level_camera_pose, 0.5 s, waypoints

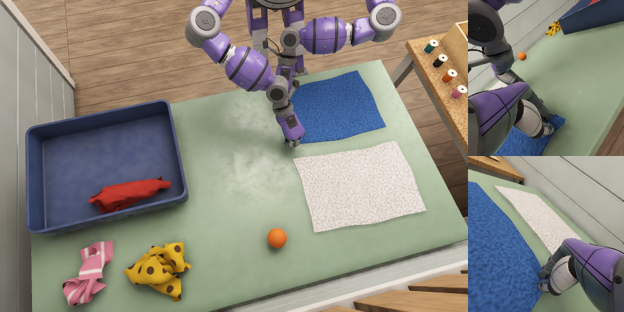R 212 1023 475, 0 100 0, 56 0 -83, 4, tips 14 34 125, 22 52 126, 4 53 125, -13 51 122. L 168 1023 653, 0 100 0, 11 1 99, 5, tips 15 -35 125, 21 -55 126, 4 -55 126, -12 -51 122. Base. Camera 1040, 1 93 37, 100 -1 0
R553756369500600500556500417004t500500500i500500500m500500500r500500500 L542756413500600500511501599005t500500500i500500500m500500500r500500500 B500500500

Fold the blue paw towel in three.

R552757370500600500556500417000t502521493i498486495m500493498r500496500 L542757413500600500511500599000t504465484i498522491m501512495r500503500
